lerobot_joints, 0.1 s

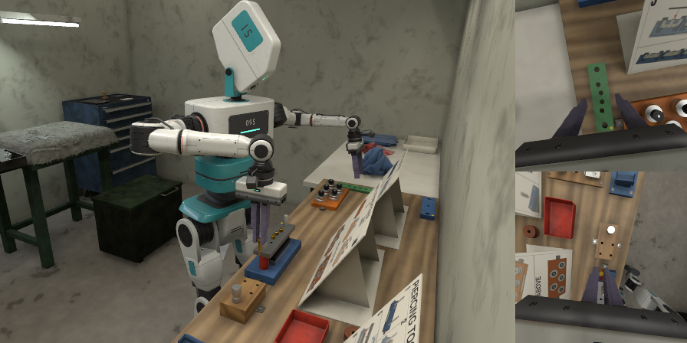R joints 106 52 -104 95 -80 88 -69, 489 -289 181, 0 0 -100, -94 -34 0, 11. L joints 117 120 -113 100 77 -81 -1, 262 645 87, 20 6 -98, 29 -96 0, 68. Torso joints 393. Base. Camera 1110 -936 687, -66 67 -33, 71 71 2
{"right_j1.pos": 105.6, "right_j2.pos": 51.8, "right_j3.pos": -103.9, "right_j4.pos": 94.5, "right_j5.pos": -80.5, "right_j6.pos": 87.6, "right_j7.pos": -68.6, "right_grip.pos": 9, "left_j1.pos": 117.4, "left_j2.pos": 119.8, "left_j3.pos": -113.0, "left_j4.pos": 99.5, "left_j5.pos": 77.4, "left_j6.pos": -81.4, "left_j7.pos": -1.1, "left_grip.pos": 53, "t1.pos": 392.8, "forward.pos": 0.0, "left.pos": 0.0, "turn_left.pos": 0.0}

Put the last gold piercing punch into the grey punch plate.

{"right_j1.pos": 106.4, "right_j2.pos": 46.8, "right_j3.pos": -103.1, "right_j4.pos": 99.9, "right_j5.pos": -78.8, "right_j6.pos": 87.0, "right_j7.pos": -58.6, "right_grip.pos": 0, "left_j1.pos": 117.4, "left_j2.pos": 119.8, "left_j3.pos": -112.9, "left_j4.pos": 99.6, "left_j5.pos": 77.5, "left_j6.pos": -81.4, "left_j7.pos": -1.0, "left_grip.pos": 53, "t1.pos": 392.7, "forward.pos": 0.0, "left.pos": 0.0, "turn_left.pos": 0.0}
